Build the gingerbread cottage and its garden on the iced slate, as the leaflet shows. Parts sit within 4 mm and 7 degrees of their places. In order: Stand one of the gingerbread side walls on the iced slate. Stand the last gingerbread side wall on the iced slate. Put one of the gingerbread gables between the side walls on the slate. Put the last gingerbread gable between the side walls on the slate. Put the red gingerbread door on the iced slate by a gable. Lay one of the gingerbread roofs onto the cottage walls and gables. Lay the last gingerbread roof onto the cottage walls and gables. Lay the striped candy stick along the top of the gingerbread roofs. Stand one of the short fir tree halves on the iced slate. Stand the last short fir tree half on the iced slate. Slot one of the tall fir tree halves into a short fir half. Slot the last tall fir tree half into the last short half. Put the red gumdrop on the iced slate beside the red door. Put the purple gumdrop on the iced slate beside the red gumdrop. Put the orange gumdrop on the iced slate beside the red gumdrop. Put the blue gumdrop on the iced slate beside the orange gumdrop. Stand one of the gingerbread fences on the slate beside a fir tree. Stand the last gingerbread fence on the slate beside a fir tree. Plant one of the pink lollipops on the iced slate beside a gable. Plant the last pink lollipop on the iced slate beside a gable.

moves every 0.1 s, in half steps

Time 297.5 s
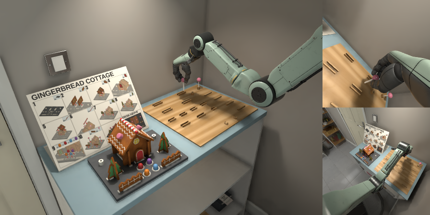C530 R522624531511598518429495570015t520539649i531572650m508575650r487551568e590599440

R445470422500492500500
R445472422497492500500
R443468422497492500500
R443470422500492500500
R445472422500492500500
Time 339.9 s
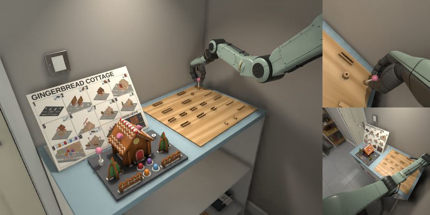C530 R549641571512598517435495576018t519535649i531572650m508574650r487548579e598586462

Rt501509498i499497499m500498499r500500498
Rt502516496i499497498m500497498r500500496
Rt501513496
Rt501509497r500500496
Rt500507498r500500497
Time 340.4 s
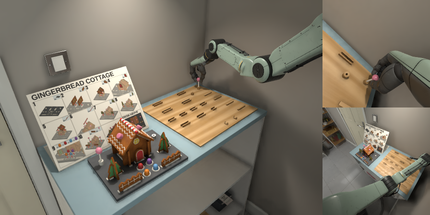C530 R549641571512598517435495576016t520538648i531573650m508574650r487548575e598586462

Rr500500497
Rr500501497
R500488500
R500470500t501508498r500501497
R493458487
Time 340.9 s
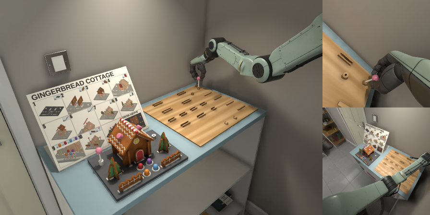C530 R549638571512598517435495576016t519537648i531572650m508574650r487549571e598586462

R481460463497500500500r500501497
R468472440494500500500t501509498
R455484421494500500500t501511498i499495499m500495498r500502499
R450492412494502500500t501512497i499494498m500494497
R449494408494502500500
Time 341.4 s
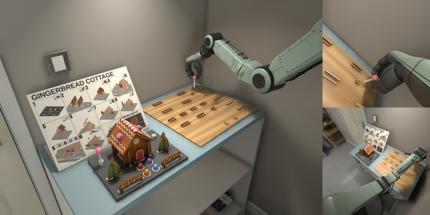C530 R540631555511598514436497576016t519538648i531572650m508574649r487551568e595593452

R450494410493500498500
R450496410492500500500
R449494408492502500500
R449494408493502498500
R449494408494500500500
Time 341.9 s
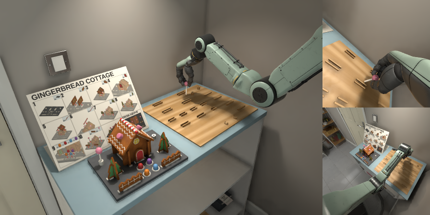C530 R526629530512599509436501577016t519538648i531572649m509574649r487552568e591599439

R450496410493500501500
R450494410492502500500
R450494410493502498500
R448494411494500500500
R450494410493500501500
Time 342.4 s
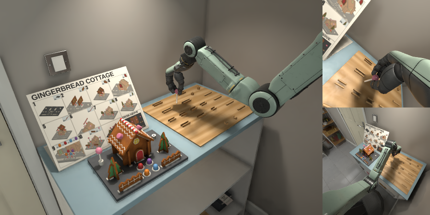C530 R512628505511599504437504578016t519538648i531572649m509574649r487552568e587603429

R450494410492500500500
R450492410493500498500
R450492412494502500500
R450492412493502501500
R451492411493500501500
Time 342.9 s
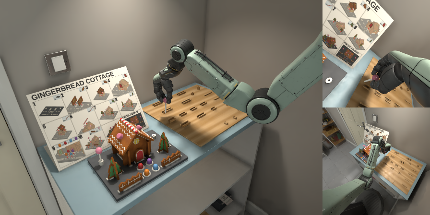C530 R498626480511599498438509578016t519538648i531572649m509574649r487552568e581603420

R451492411494500500500
R454496417494500500500
R461498427494500500500
R472508447494500500500
R482522470
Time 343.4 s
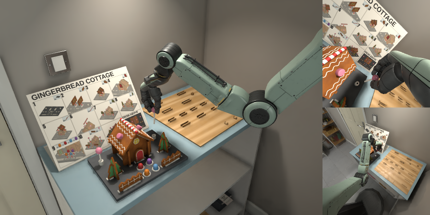C530 R486625459511599493438512578016t519538648i531572649m509574649r487552568e575601414

R492524488
R499512499t501508498i499497499m499496499r500500499
hold
hold
hold
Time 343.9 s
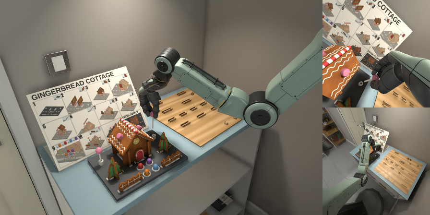C530 R485628458511599493438512578016t520538648i531572650m508574649r487552567e575602413

R500506497499500499500
R500514494499500496500
R499516493499500496500
R499516493499498496500
R499516496
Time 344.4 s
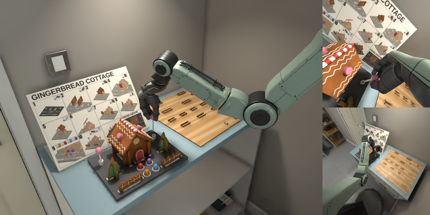C530 R485632456514599492438515577016t520538648i530572650m508574649r487552567e575601413

R500516497499500499500
R501514499
R500510500
hold
R500502500
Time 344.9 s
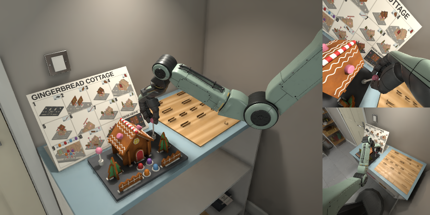C530 R485635456515598491438516577016t520538648i530572650m508574649r487552567e575602412

R500502500
Rt500508497
hold
hold
hold
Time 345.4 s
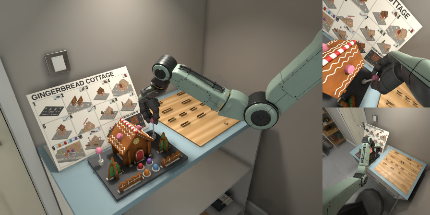C530 R485635456515599491438516577016t519538648i530572650m508574650r487552567e575602412

R501502501
R503504503
R501504504
R500504503
R499504501
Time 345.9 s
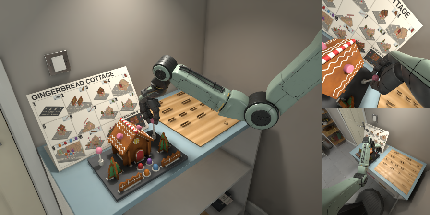C530 R485636456515598491438516577016t519538648i530572650m508574650r487552567e575602413

R501504501
R501504501
R501504501
R500504497504500499500
R499502493509500497500
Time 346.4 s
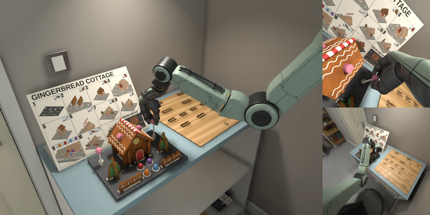C530 R485637457515599492438515577016t519538648i530572650m508574650r487552567e576602412

R499502490511500497500
R499504490513500499500t500509498i500496499m500494498
R500504492t500510498i499495499
Rt500511497i499494498m500493497
hold
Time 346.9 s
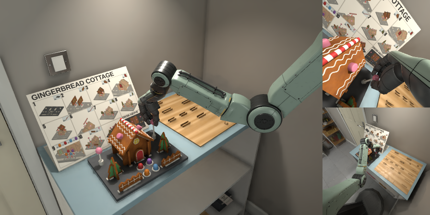C530 R485637455516599500439510578015t519538648i530571650m508574649r487552567e576603409

hold
R500500500i499496499
R500496503
R501492510492500500500
R502490517484500501500
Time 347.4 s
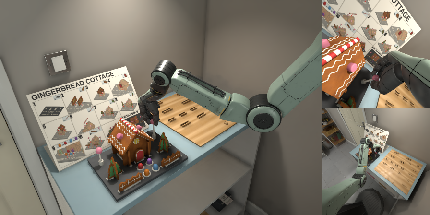C530 R485636456516599497438512578015t519538648i530571650m508574649r487552567e576602411

R504494524480500502500
R503498530479500504500
R504500527479500504500
R504502521482500504500
R502502514487500501500
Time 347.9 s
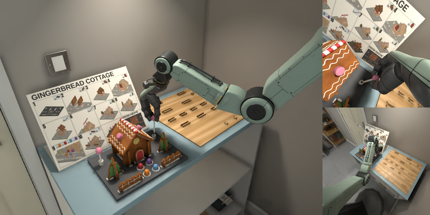C530 R486636462513597479438525574015t519538648i530571650m508574649r487552567e574600418

R501500510493500501500
R500498503
hold
hold
hold
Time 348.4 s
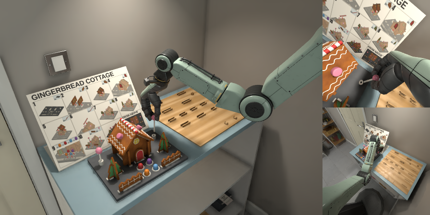C530 R486636462513596476438527573015t519538648i530571650m508574649r487552567e574599420

R499500496503500500500
R497500489
R498500486504500499500
R498498486506500500500
R498498486
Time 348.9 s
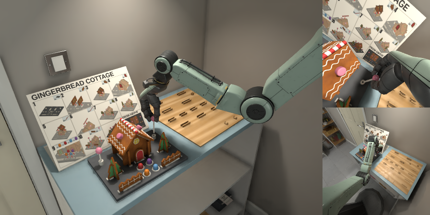C530 R485636460513597479438524574015t519538648i530571650m508574649r487552567e574600418

R499500490503500500500
R500502497
R500504500
R501506501
hold
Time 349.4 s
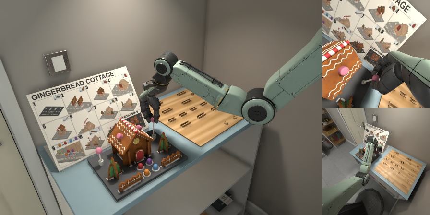C530 R485637459513597480438523575015t519538648i530571650m508574649r487552567e575601417

R500504500
R500502500
Rt502511497
hold
hold
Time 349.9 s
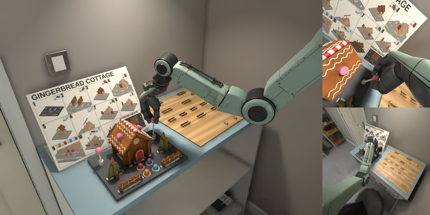C530 R485637459513597480438523575015t519538648i530571650m508574649r487552567e575601417

hold
hold
R501502501t500509498i500496499
R501504501t500507499i500497499m500495498
hold
R500502500
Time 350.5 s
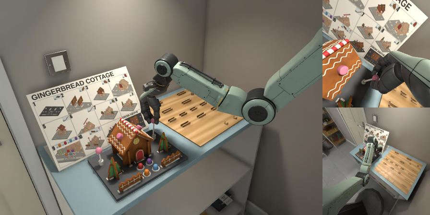C530 R486638459513597480438523575016t519538648i531571649m508574649r487552567e575601417

R500502500i499498499
R501504501
hold
hold
R500500497504500499500
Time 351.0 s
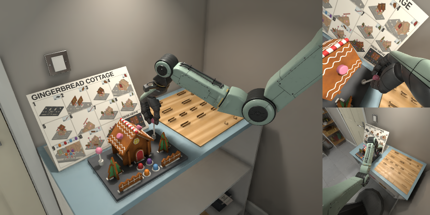C530 R486638459513597480438523575014t519539648i530571649m508574649r487552567e575601417

R499498490513500499500
R498498486518500499500
R499498484520500501500
R499498484521500499500t500508498i500497500m500494498
R500500486520500498500
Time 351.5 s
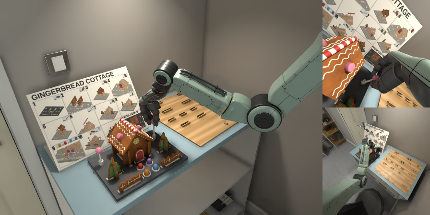C530 R485638457514599496438512578013t519539648i530570649m508573649r487552567e577603411

R499500487517500500500m500494498
R500500492511500500500t499509498i499497499m500493498
Ri499497499
R500502500t500510497i499496499
Rt500511497
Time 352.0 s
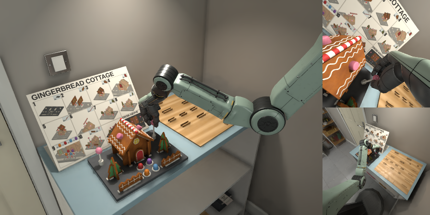C530 R485638455514599504438505578013t519539648i530569650m508573650r487552567e578604408

Rm499492497
R500496500t500512497
R500492500t500512496
R502490496508500500500t500513496
R502490490517500500500m500491496
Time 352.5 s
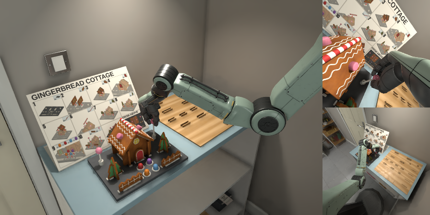C530 R485637455514599509438502578013t519539648i530570650m507573650r487552567e578604407

R500494489520500501500
R497498491518500502500
R499502499511500500500
R500504503
R500504506
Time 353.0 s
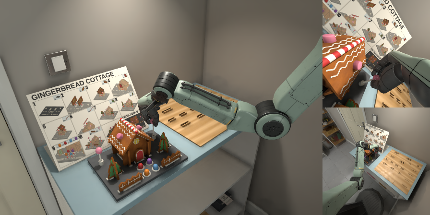C530 R485637454514597519438493578013t519539648i530570650m508573650r487552567e580606404

R501504504
R501504501
hold
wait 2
R500500503
hold
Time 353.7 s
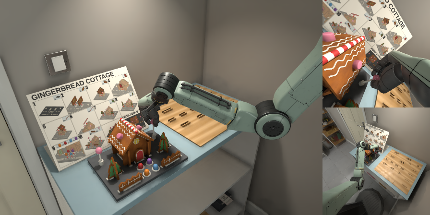C530 R485637455514597519438493578013t519539648i530570650m508573650r487552567e580606404

hold
R499500501
R499502501
hold
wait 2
R503500500
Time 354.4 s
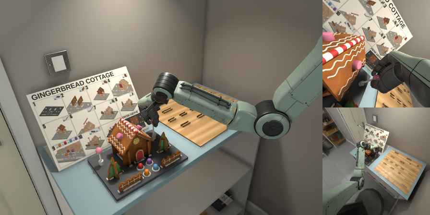C530 R485638455514597519438494578013t519539648i530570650m508573650r487552567e580606404

hold
hold
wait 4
R500500503
R500502503
hold
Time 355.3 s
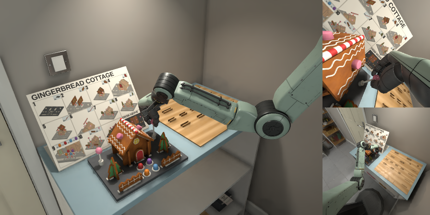C530 R485638456514597519438494578013t519539648i530570650m508573650r487552567e580606405

R500502500
hold
Rt499512496
hold
hold
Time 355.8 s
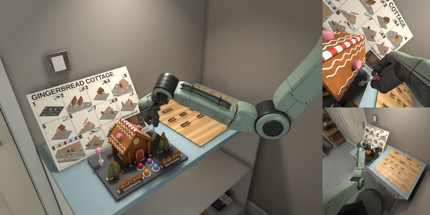C530 R485638456514597519438493578013t519539648i530569650m508573650r487552567e580606405

R501500499
R501502499
R500504500
R500504500
R500502497503500500500
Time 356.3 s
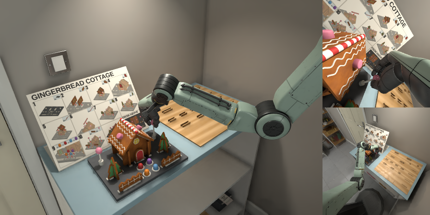C530 R485639456514597519438493578013t519539648i530569650m508573650r487552567e580606404

R500502494506500500500
R500502497506500500500
hold
R500500500
hold
hold
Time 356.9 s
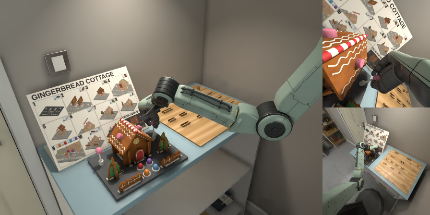C530 R485639455514596522438491578013t519539648i530569650m508573650r487552567e581606404

R500502497504500499500
R500502492510500499500
R500504489514500498500
R500506489516500499500
R499506490514500500500
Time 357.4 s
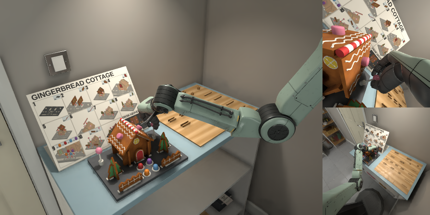C530 R485640453515593533438483577013t519539648i530569650m508573650r487552567e582607401

R500506492513500499500
R500506494510500499500
R499508496
R500506497503500500500
R500504500
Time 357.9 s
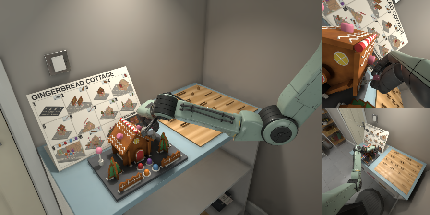C530 R485641452515591539438478575013t519539648i530569650m508573650r487552567e583607399

R500504500
hold
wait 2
Rt500506498i500498499m500495498
Rt501500500i500500501m500499500
Rt500499500i500501500m500501500
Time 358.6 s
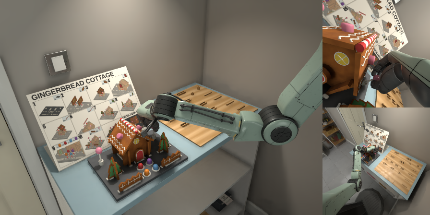C530 R485642452515591539438478575014t519538648i531569650m508573650r487552567e583607399

Ri500501500
Rt500499500i500501500m500501500
Rt500499500i500502500m500501500
Rt500495500i500506500m500505500r500500501
Rt500492500i500512500m500508500r500498506
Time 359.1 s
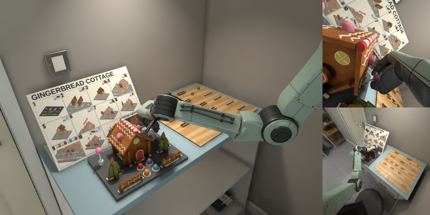C530 R485642452515591539438478575019t519536648i531572650m508576650r487552567e583607399

Rt500489500i500514500m500511500r500496508
Rt501490500i500512500m500510500r500497508
Rt501494500i500507500r500499506
Rr500500504
Rr500500503
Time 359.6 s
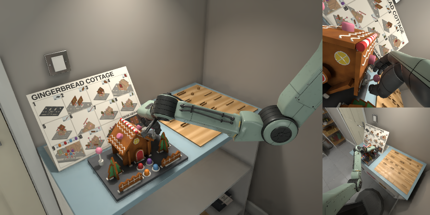C530 R485642452515591539438478575045t520524648i531588650m508589650r487548578e583607399

hold
hold
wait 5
R500490500
R500474500
R501456499
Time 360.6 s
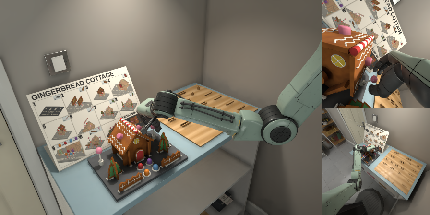C530 R485638452515591539438478575046t520524648i531588650m508589650r487548579e582607399

R503442497
R513432493
R530428485
R547432477
R559440472
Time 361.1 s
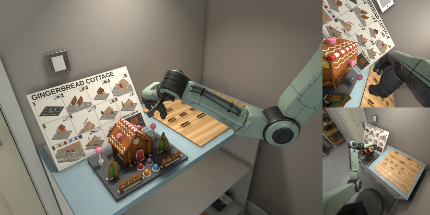C530 R492620448514591539438478575046t520524648i531588650m508589650r487548579e584608398

R559450469
R552458473
R542466480
R532474484
R519484491
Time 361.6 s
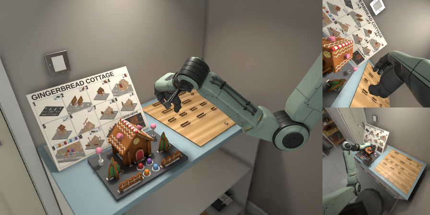C530 R504610442514591539438478575046t520524648i531588650m508589650r487548579e589610396

R509494497
hold
hold
hold
hold
R501500499
